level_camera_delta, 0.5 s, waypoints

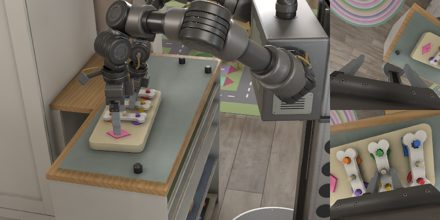R -149 963 1700, -18 98 3, 17 0 98, 29. L -152 765 1266, 0 100 0, 2 0 100, 110. Base. Camera 1024, -2 51 86, 100 4 0

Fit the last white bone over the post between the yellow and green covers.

R500501500500500500513 L500500500 B500500500
